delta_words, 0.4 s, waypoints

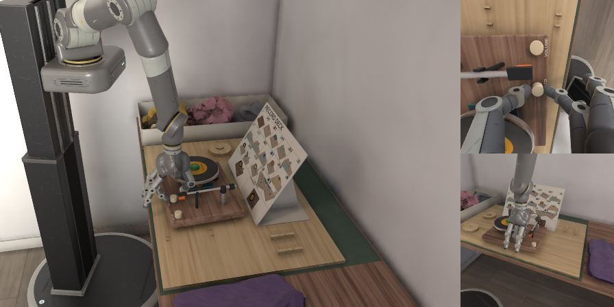R -164 876 1219, -1 100 0, -97 -1 -23, 23, tips 0 -24 175, 30 95 176, 0 23 178, -30 95 176. Base. Camera 959, 2 50 87, 100 -3 0

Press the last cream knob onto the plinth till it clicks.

R left 1 up 13 tipleft 1 open 6t500496501i500520489m500503500r500517491 B500500500
